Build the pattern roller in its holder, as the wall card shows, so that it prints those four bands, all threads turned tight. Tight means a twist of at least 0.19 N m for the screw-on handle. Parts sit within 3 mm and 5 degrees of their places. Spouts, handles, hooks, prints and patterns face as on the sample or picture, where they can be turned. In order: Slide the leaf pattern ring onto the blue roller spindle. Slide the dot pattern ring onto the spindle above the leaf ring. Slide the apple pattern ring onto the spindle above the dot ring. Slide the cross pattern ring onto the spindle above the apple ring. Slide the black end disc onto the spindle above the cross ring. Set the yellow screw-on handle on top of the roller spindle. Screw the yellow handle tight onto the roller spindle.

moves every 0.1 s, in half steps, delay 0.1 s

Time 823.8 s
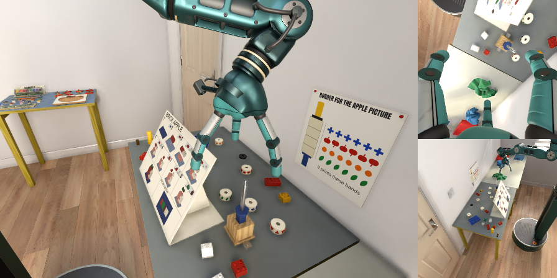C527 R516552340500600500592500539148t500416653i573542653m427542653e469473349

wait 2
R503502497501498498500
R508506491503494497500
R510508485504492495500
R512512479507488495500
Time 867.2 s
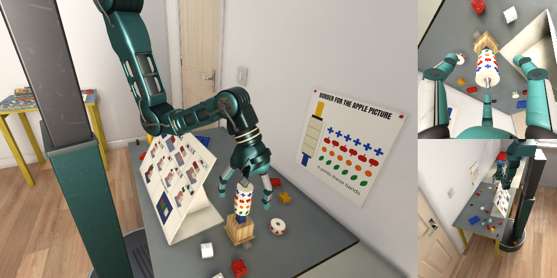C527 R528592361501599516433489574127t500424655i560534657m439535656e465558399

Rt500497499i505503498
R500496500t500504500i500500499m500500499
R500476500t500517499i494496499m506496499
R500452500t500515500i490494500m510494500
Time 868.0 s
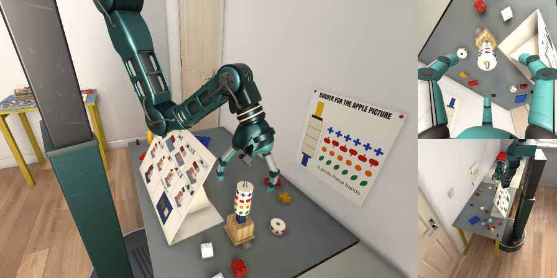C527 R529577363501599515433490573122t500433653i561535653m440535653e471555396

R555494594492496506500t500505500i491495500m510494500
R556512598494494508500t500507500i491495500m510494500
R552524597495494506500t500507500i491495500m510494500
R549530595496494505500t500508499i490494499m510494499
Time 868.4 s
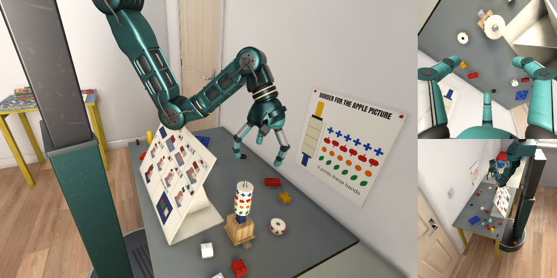C527 R541574384495600509430490571098t500439653i549528653m453527653e480553406

R545534594496494505500t500508500i490494499m510494495
R538538596496492502500t500508500i490494494m510494490
R531544598497492500500t500508500i490494490m511494486
R522548599497492500500t500511496i490494486m504498493
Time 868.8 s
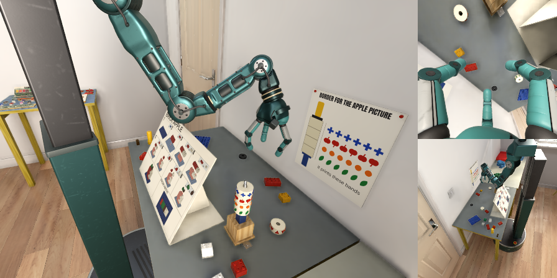C527 R550581402492600505427491568075t500448653i539522651m465520648e483552413

R516550596497492497500t500512491i496498493m503498494
R511552597498490496500t500511488i497498494
R505556595500490497500t500507492
R501558594500490497500t500504495
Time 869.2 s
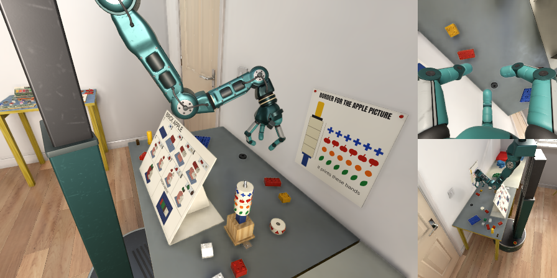C527 R553592424492600502423493563054t500462645i530517639m471517638e482552422

R495558594499490494500t500503496
R491558593499488494500t500502499i498499499m502499499
R489560592501488496500t500502501i494497498m506497497
R487562591502488494500t500500499i501500500m499500500
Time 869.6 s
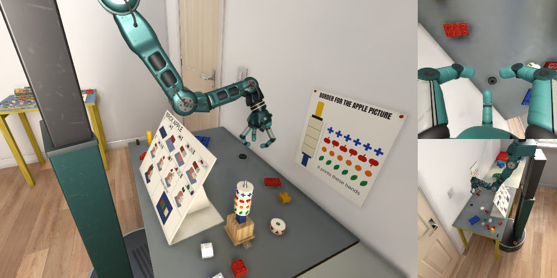C527 R552605445495600500418496557049t500467638i528516637m472516637e480552430

R486562589501488493500i502501501m498501501
R486558587499488494500
R487548572501490496500t500500499
R491534552503494497500
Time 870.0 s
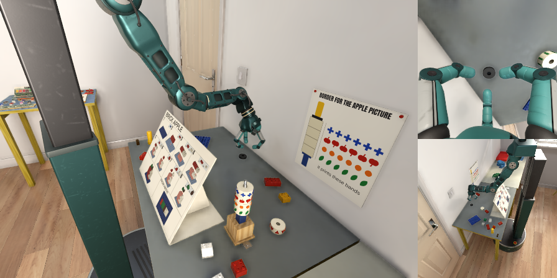C527 R549620467499600500412499548049t500467637i528516637m472516637e480549440

R496518527501496498500
hold
hold
hold
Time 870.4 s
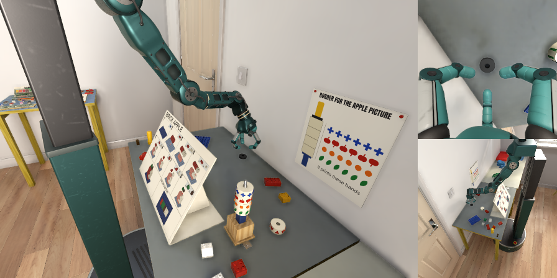C527 R548624472500600500411500546049t500467637i528516637m472516637e481548442

R500500500
R499510502e500508500
R500524500e500524500
R500536500e500538500
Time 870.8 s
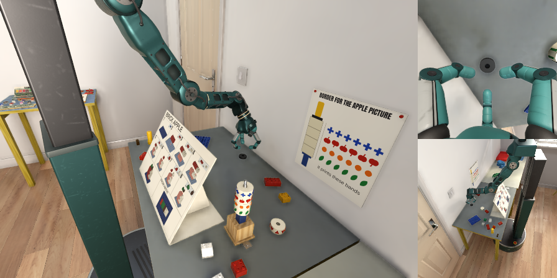C527 R548625472500600500411500546049t500467637i528516637m472516637e481550442

R500538500e500540500
R500528500e500530500
R500512500e500514500
hold
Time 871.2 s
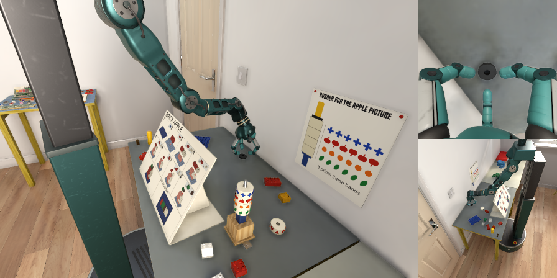C527 R548632472500600500411500546049t500467637i528516637m472516637e481556442

hold
hold
hold
R500514500
